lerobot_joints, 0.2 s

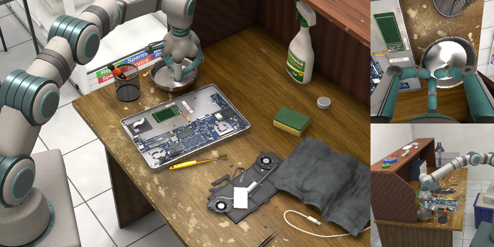R joints -46 51 17 45 3 65 -21, 567 493 58, -1 5 -100, 41 91 4, 10, tips 0 -15 161, 13 8 161, -13 7 161. Camera 194 -957 1361, 18 68 -71, 96 -28 -3
{"j1.pos": -46.5, "j2.pos": 51.1, "j3.pos": 16.6, "j4.pos": 45.2, "j5.pos": 2.5, "j6.pos": 65.5, "j7.pos": -20.6, "grip.pos": 6, "thumb_x.pos": 0.0, "thumb_y.pos": -15.1, "thumb_z.pos": 161.0, "index_x.pos": 13.0, "index_y.pos": 7.7, "index_z.pos": 161.2, "middle_x.pos": -12.6, "middle_y.pos": 7.3, "middle_z.pos": 161.0}

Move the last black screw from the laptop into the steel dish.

{"j1.pos": -44.8, "j2.pos": 48.9, "j3.pos": 17.7, "j4.pos": 47.2, "j5.pos": 3.6, "j6.pos": 64.0, "j7.pos": -31.3, "grip.pos": 6, "thumb_x.pos": 0.0, "thumb_y.pos": -15.0, "thumb_z.pos": 161.0, "index_x.pos": 12.9, "index_y.pos": 7.3, "index_z.pos": 161.7, "middle_x.pos": -12.0, "middle_y.pos": 7.2, "middle_z.pos": 160.6}
